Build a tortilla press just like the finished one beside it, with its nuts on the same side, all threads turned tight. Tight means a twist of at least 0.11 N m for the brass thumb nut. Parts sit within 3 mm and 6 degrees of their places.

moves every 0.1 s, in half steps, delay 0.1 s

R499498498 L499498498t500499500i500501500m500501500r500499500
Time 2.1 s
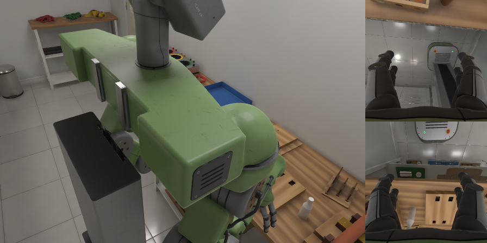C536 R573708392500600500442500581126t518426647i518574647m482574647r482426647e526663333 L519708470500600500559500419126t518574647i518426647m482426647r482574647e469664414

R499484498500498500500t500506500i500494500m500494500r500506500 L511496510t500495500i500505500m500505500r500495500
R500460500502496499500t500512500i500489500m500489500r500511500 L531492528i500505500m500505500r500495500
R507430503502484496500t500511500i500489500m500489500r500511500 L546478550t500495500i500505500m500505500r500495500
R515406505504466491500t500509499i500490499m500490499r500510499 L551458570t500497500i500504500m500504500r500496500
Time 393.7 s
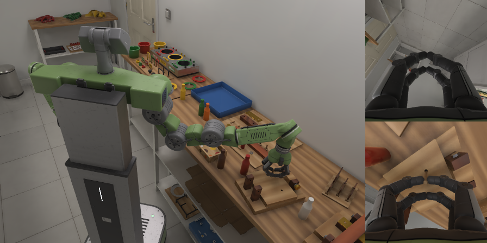C536 R611721451500600500598500479003t518490630i518509631m482506630r482494629e539680470 L308696591477571567429535439000t518508646i518495646m482494646r482507646e359713522

R501508502
R499508503501500497500
hold
R497500499
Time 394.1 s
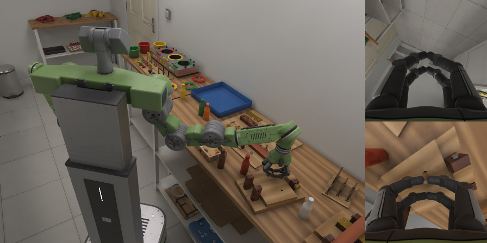C536 R611723451501600500598499479003t518490630i518509631m482506630r482494629e539682470 L308696591477571567429535439000t518508646i518495646m482494646r482507646e359713522

hold
hold
hold
R497502499497500499500
R497506499496500500500 Lr500496498
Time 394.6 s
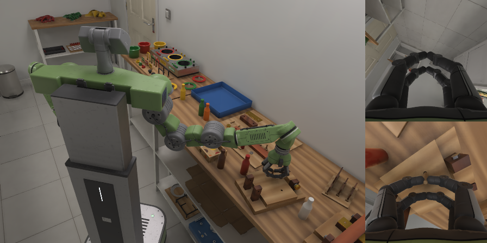C536 R611723451501600499598499479003t518490630i518509631m482506630r482494629e539682470 L308696591477571567429535439000t518508646i518495646m482494646r482507646e359713522

R497508499496500500500
R499506498
R497504499
hold
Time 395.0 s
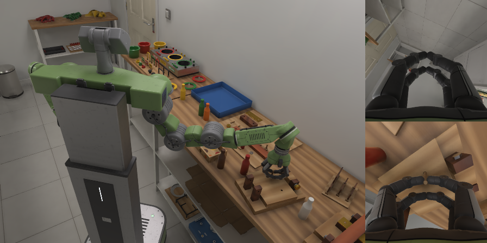C536 R611724451501600497598498479003t518490630i518509630m482506630r482494629e539683471 L308696591477571567429535439000t518508646i518495646m482493646r482506646e359713522

hold
Rt500504498i500491495m500493496r500507496
R499504498t500508495i500485490m500487492r500513492
R499508498t500512493i500480486m500483488r500517488 Lr500497499
R497512499m500482487
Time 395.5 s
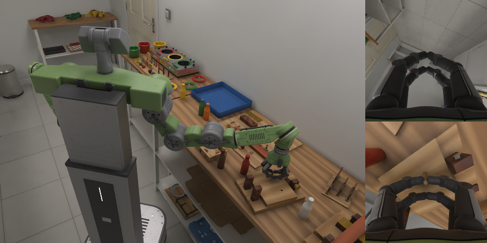C536 R611725451501600497598498479003t518490630i518509630m482506630r482494629e539684471 L308696591477571567429535439000t518508646i518495646m482493646r482506646e359713522

R497516499t500512493m500483488r500517488
R498520501
R500516500
R500506500
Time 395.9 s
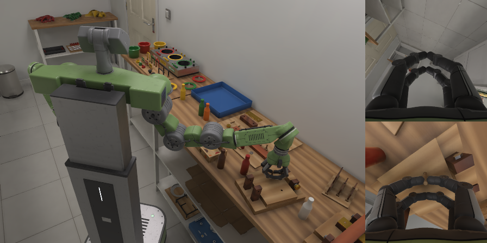C536 R611726451502600497598498479003t518490630i518509629m482505629r482495629e539684471 L307696591477571567429535439000t518508646i518495646m482494646r482507646e359713522

hold
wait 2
Rt500507496i500489494m500491494r500509494
Rt500499500i500499500m500499500r500501500
Ri500501500m500501500r500499500
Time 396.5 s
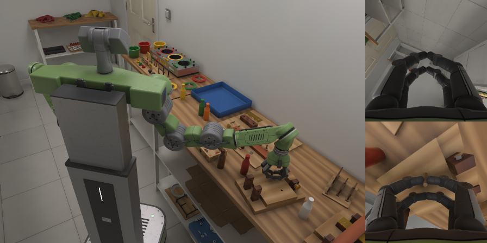C536 R611726451501600497598498479003t518489630i518509630m482506630r482494630e539684471 L308696591477571567429535439000t518508646i518495646m482494646r482507646e359713522

Rt500498500i500502500m500501500r500499500
Rt500498500i500503500m500502499r500498499
Rt500497500i500503500m500502499r500498499
Rt500493500i500505500m500508500r500492500
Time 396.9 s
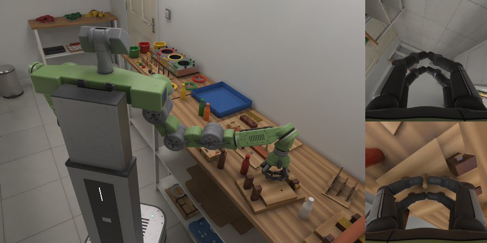C536 R611727451501600497598499479009t518487630i518511630m482508629r482492629e539685471 L308696591477571567429535439000t518508646i518495646m482494646r482507646e359713522

Rt500496500i500505500m500508501r500492501
hold
Rt500501500i500502501r500496501
R497488499
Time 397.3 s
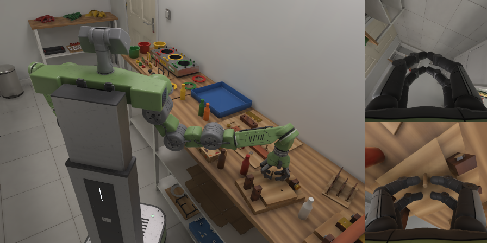C536 R611726451501600497598499479017t518483630i518516630m482516630r482484630e539685471 L308696591477571567429535439000t518508646i518495646m482494646r482507646e359713522

R497474499
R497466499
R497466499
R497472499
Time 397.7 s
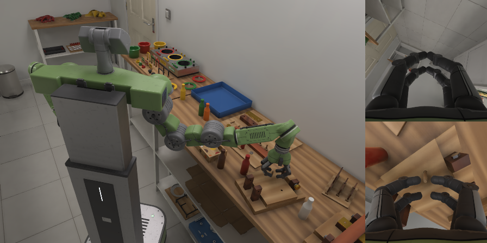C536 R611721451501600497598498479017t518484630i518516631m482516630r482484630e539680471 L308696591477571567429535439000t518508646i518495646m482494646r482507646e359713522

R497486499
hold
hold
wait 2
R497504499
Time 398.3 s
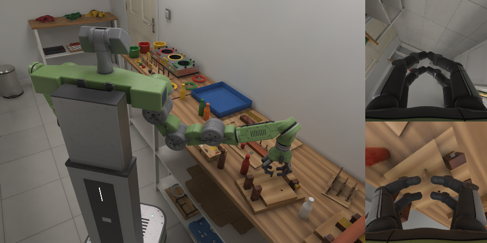C536 R611719451501600497598499479017t518484630i518516631m482516630r482484630e539679471 L308696591477571567429535439000t518508646i518495646m482494646r482507646e359713522

R499510498t500504500i500497500m500498500r500502500
R499508498t500506500i500495500m500496500r500504500
Ri500495500m500496500r500505500
R497500499t500504500i500495500m500495500r500505500
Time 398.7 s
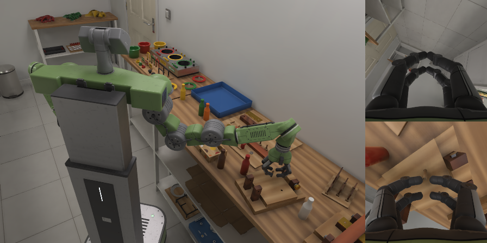C536 R611721451501600497598499479008t518489630i518513631m482513630r482487630e539680471 L308696591477571567429535439000t518508646i518495646m482494646r482507646e359713522

Rt500503500i500495500m500495500r500505500
Rt500503500i500495500m500495500r500505500
Rt500503500i500495500m500495500r500505500
Rt500503500i500496500m500495500r500505500
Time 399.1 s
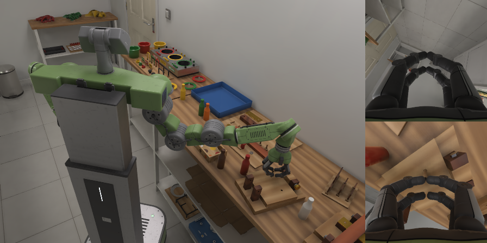C536 R611721451501600497598498479000t518492631i518507631m482507630r482493630e539680471 L308696591477571567429535439000t518508646i518495646m482494646r482507646e359713522

R498500501t500504500
R498510501t500506496i500489493m500490494r500510494
R497520499t500504497i500492495m500494496r500507496
R497528499t500506496i500488493m500490493r500510493
R497536499t500515490i500475482m500476481r500524481
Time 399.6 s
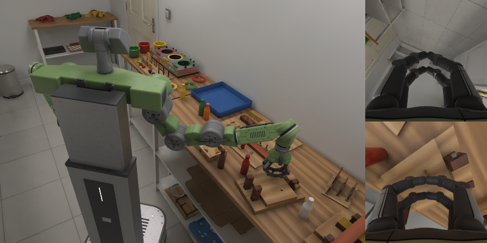C536 R611722451502600497598497479000t518494628i518506629m482506630r482494630e539681471 L307696591477571567429535439000t518508646i518495646m482494646r482507646e359713522

R498544501t500523481i500466468m500467465r500533465
R500550500t500523482i500465467m500465462r500535462
R500548500m500466464r500534464
hold
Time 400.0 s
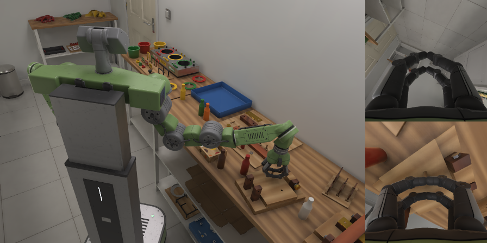C536 R611724451503600498598496479000t518496626i518506627m482505629r482495630e538684471 L307697591478571567429535439000t518508646i518495646m482494646r482507646e359713522

hold
hold
hold
hold
R499520498
